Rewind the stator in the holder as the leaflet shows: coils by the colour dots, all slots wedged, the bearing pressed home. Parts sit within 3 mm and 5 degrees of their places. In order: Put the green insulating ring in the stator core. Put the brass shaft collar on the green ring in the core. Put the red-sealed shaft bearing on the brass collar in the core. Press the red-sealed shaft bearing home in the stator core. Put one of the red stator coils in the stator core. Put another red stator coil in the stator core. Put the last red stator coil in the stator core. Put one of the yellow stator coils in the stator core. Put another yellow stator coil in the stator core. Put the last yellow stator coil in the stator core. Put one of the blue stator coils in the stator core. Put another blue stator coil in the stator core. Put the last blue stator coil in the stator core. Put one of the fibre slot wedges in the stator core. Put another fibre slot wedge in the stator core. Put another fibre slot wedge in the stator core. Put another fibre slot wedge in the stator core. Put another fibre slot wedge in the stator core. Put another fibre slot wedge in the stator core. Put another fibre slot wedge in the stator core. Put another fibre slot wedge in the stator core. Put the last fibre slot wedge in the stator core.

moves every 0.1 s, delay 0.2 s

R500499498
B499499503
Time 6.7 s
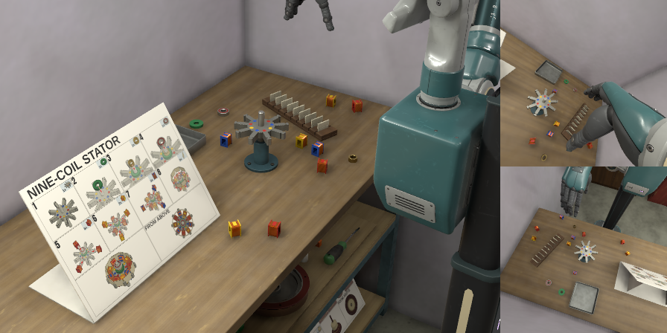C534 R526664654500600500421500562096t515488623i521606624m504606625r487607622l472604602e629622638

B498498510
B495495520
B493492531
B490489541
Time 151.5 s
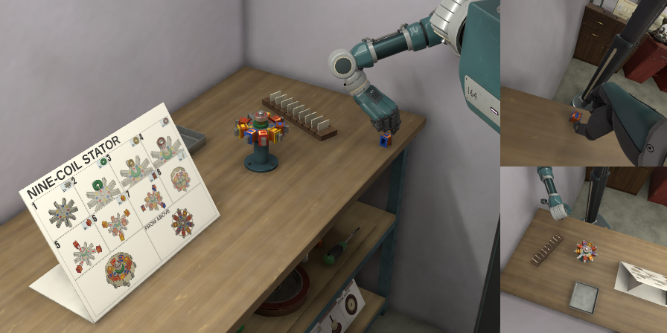C534 R582748672521595523573501432020t515522624i515572625m506543574r490540566l478539559e625674676

hold
hold
R499500498
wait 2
R500499499
hold
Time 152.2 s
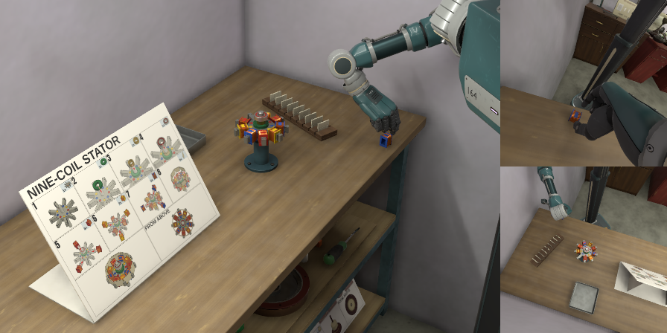C534 R581748671521595523573501432020t515522624i515572625m506543574r490540566l478539559e625675676

R500501499
R500507499
R500514499t500502500i500497500
R500516499t500505500i500495500
R500513499i500495500
R500507499t500504500i500495500
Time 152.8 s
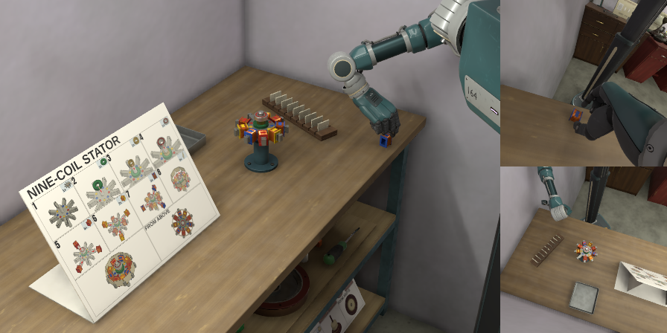C534 R581751671521595523573500432019t515523624i515571625m506543574r490540566l478539559e624675676

Rt500503500i500494500
Rt500503500i500494500
Rt500500501i500498500
Rt501504499i501495498
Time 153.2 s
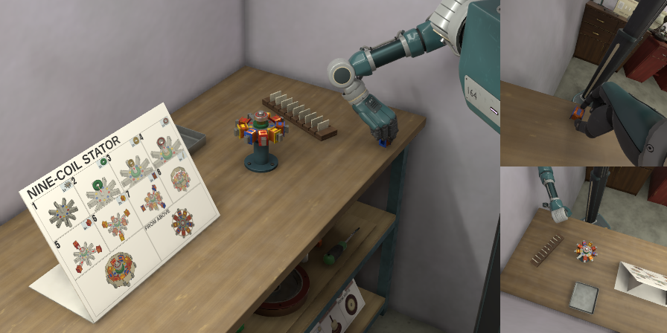C534 R581755671521595523573500432012t515527624i515566626m506543574r490540566l478539559e623677676

Rt501510497i502490496m500500497r500500498l501500498
Rt501515495i502486495r500500497
Rt501514496m500500497l501501497
R500498499m500500497r500500497
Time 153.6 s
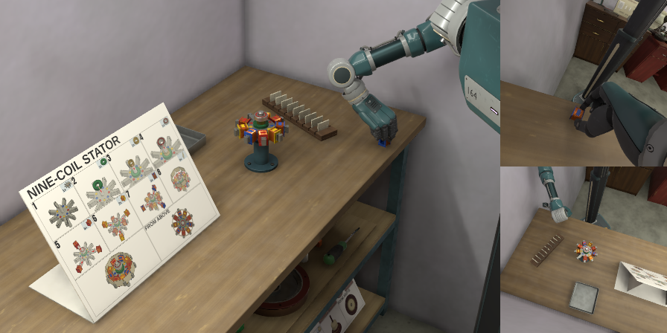C534 R581755671521595523573501432010t515528624i516562625m506543573r490540565l478539559e623677676

R498492499500502500500m500500497r500500497l500500498
R494486499500504500500m500500497l500500498
R485484501500509500500m500500497r500500497l500500498
R477486503500514499500
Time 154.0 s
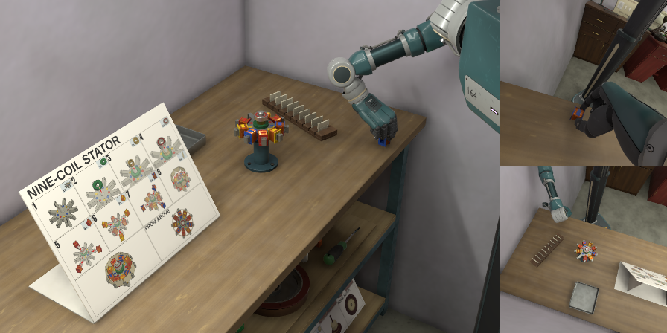C534 R581754671521595523573501431009t515529624i515562625m506543569r491540561l479540556e623677676

R470488505501517499500m500500497r500501497l500501498
R469488506501518499500e476499506
R468488505501519500500e475493508
R468489505501519500500m500501498r499501499l500501498e475495506
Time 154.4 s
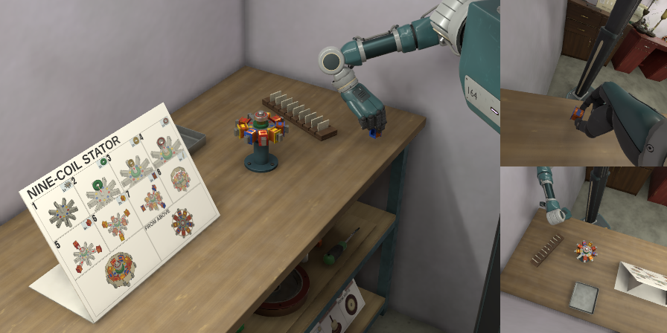C534 R573748673525595519559500420009t515529624i515562625m507543566r491540559l479540553e619678676

R468489505500519500500e475497505
R468490506500518500500e475491506
R468490506501519500500r500502499e475491506
R468489505501519499500
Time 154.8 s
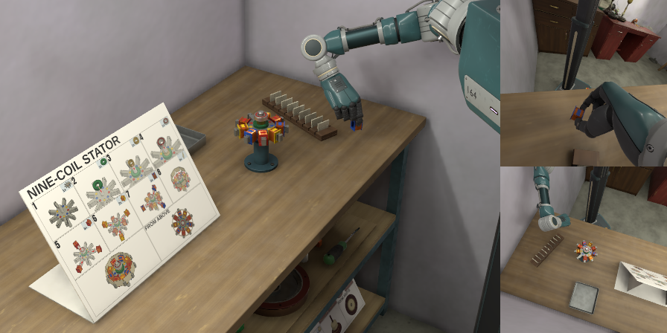C534 R560744675530595511535500406009t515529624i515562625m507544563r490541557l478542551e609676679

R469489505500519499500
R469489506500518500500
R469490506501518500500
R469490505501519500500
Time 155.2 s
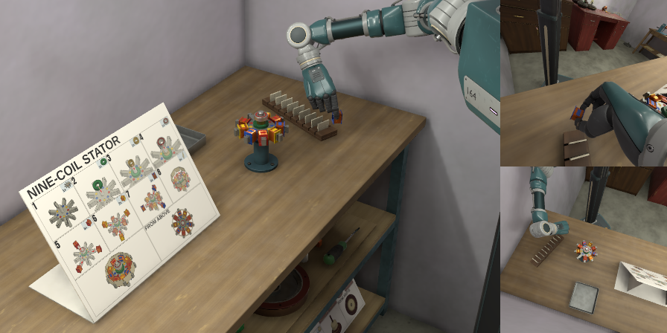C534 R546739677533594503509500400009t515529624i515562625m507544563r490543556l478542551e600674681

R469489505500519500500
R469490504500519500500
R469491503500518500500
R469492502500518500500e480495498
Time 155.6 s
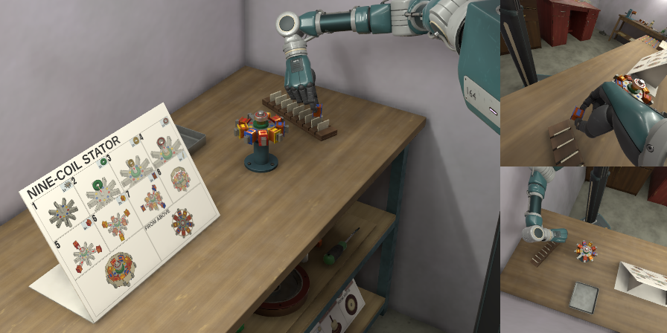C534 R533735680533594494482500402009t515529624i515562625m507544563r490543556l478542551e592674680

R468493500500519500500
R468494498501519499500
R469495497500519499500
R469495496500519500500
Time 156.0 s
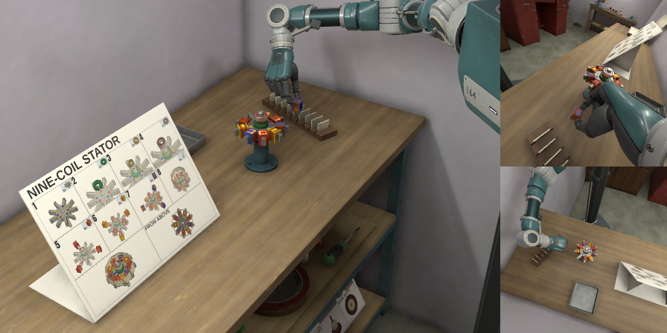C534 R521732681532594486459500409009t515529624i515562625m507544563r490543556l478542551e584672679

R469497494500519500500
R470498493500519500500
R470498492500519500500
R470499491500518500500
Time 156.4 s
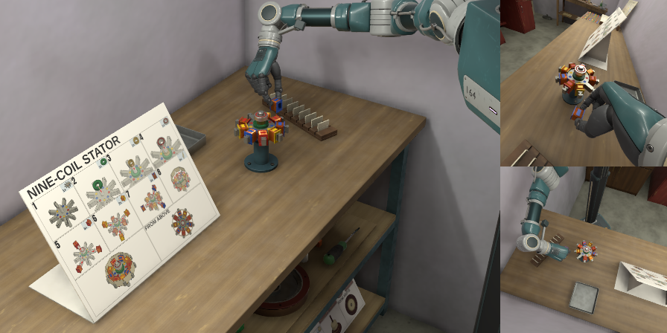C534 R505731680528593477433501425009t515529624i515562625m507544563r490543556l478542551e579674678

R472500490500517500500
R476500490500516501500
R485502488500512501500
R493503488500506500500
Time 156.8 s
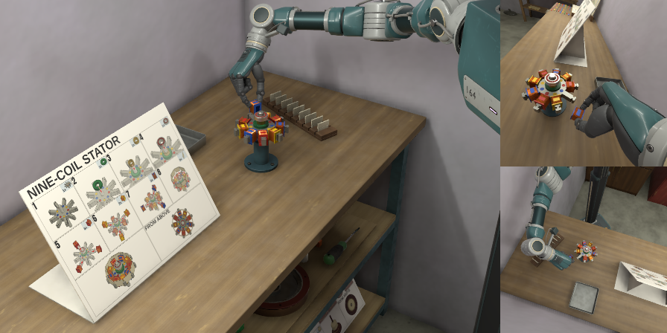C534 R492731676522593470416502445009t515529624i515562625m507544563r490543556l478542551e575676675

R499502492500502500500
hold
hold
hold
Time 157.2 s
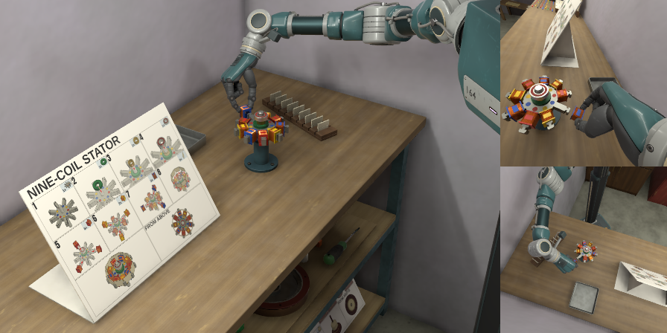C534 R487732672518593468411502455009t515529624i515562625m507544563r490543556l478542551e575678675

hold
hold
R504499499
Rt501514496i502488497m500501500
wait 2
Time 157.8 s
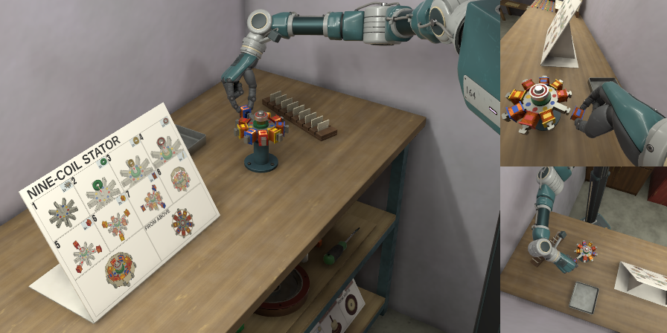C534 R487732672518593468411501455009t515529624i515562625m507544563r490543556l478542551e576678675

hold
hold
R503499498500502502500
R504498497500503503500
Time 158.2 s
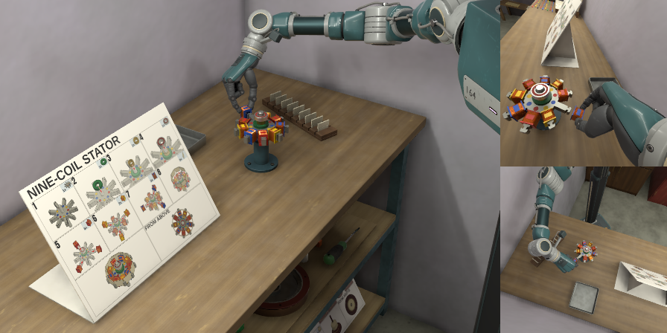C534 R487732672518593468411501455010t515530624i515563626m507545563r490543556l478542551e576678675

R506499496
R505498495
R504499494500500501500
R503498494
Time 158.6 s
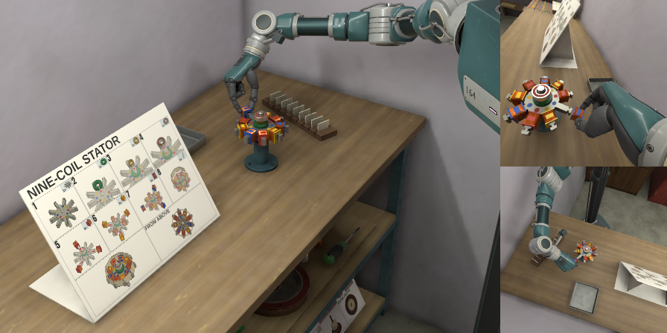C534 R488732672515593467410499457010t515530624i515563626m507545563r490543556l478542551e579678676

R504499494
R504499494
R504499494500499500500
R504499493500498500500
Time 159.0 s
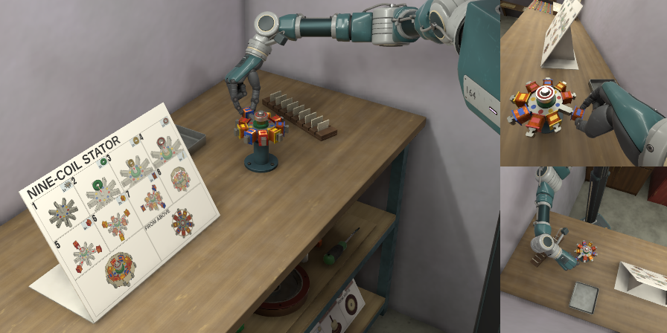C534 R489732669514593467410498457010t515530624i515563626m507545563r490543556l478542551e581679676

R503499493500498500500
R502499493500497500500
R502498493500497500500
R502498493500497500500
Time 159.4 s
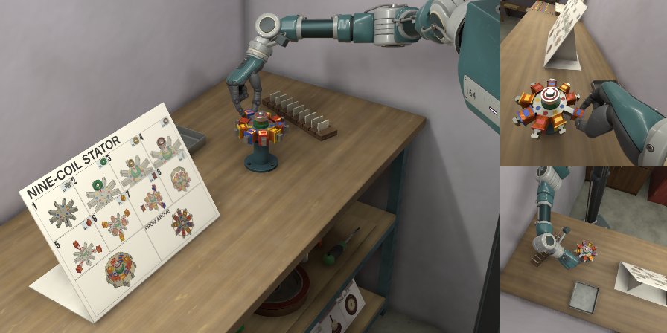C534 R490732667514593467410499456010t515530624i515563626m507545563r490543556l478542551e582679676

R502499493500497500500
R502499493499497500500
R503499493499497500500t503513497i502487496
R503499494500497500500
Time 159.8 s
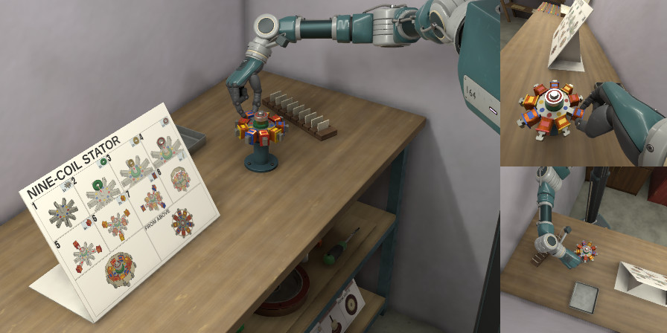C534 R490732665516593468412499452010t515529624i515563626m507545563r490543556l478542551e581679676

R503499495
R503499496
R503499496
R503499497
